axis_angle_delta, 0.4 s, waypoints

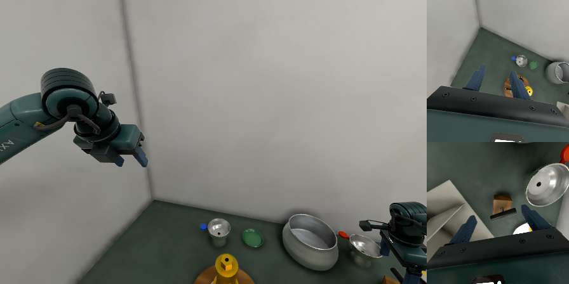R 469 -575 135, -4 -13 -99, 94 -34 1, 98. L 498 204 494, 59 -3 -81, -5 -100 0, 53. Base. Camera 122 -1 677, 94 -1 -33, -1 -100 0

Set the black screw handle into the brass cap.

right position: 0.0 -3.4 -1.3; rotation: -0.02 0.14 0.99 9.4
left position: 0.0 0.0 0.0
base: 0.0 0.0 0.0
